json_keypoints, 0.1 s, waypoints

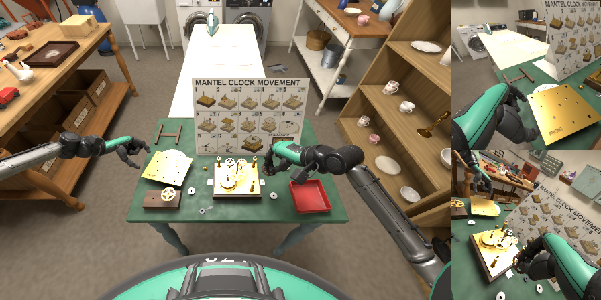R 396 -142 996, 5 20 -98, 85 51 15, 0, tips 15 40 124, 24 54 126, 6 51 125, -10 41 59, -21 41 54. L 490 313 916, -15 -53 -84, -97 26 1, 40, tips 15 -9 124, 15 -84 125, 6 -44 75, -10 -40 66, -21 -39 60. Base. Head 0 52. Camera 77 0 1489, 62 0 -78, 0 -100 0
{"right": {"points": [389.4, -165.6, 1113.4, 387.3, -146.9, 994.5, 404.2, -136.6, 997.5], "thumb": [15.3, 39.9, 124.3], "index": [23.6, 54.5, 125.6], "middle": [6.2, 50.6, 124.6], "ring": [-9.7, 40.7, 59.4], "little": [-21.4, 41.0, 53.6]}, "left": {"points": [508.6, 375.8, 1016.3, 461.3, 320.3, 916.4, 519.1, 304.9, 915.6], "thumb": [15.4, -9.0, 124.2], "index": [15.0, -83.8, 125.0], "middle": [6.0, -43.8, 74.5], "ring": [-10.2, -39.8, 66.5], "little": [-21.1, -38.8, 59.6]}, "base": [0.0, 0.0, 0.000], "head": [0.001, 0.899]}

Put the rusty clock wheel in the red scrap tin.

{"right": {"points": [367.5, -246.0, 1089.0, 370.4, -205.9, 975.5, 386.7, -195.9, 981.2], "thumb": [16.1, 46.2, 122.7], "index": [23.7, 52.2, 125.2], "middle": [6.1, 48.8, 123.7], "ring": [-9.9, 40.4, 60.0], "little": [-21.0, 41.0, 53.5]}, "left": {"points": [507.4, 376.7, 1016.8, 461.3, 320.6, 916.8, 518.5, 306.1, 916.0], "thumb": [15.4, -8.9, 124.2], "index": [15.0, -84.0, 125.0], "middle": [6.1, -43.8, 74.7], "ring": [-10.3, -39.7, 66.5], "little": [-21.4, -38.8, 58.7]}, "base": [0.3, 0.0, 0.000], "head": [-0.011, 0.887]}
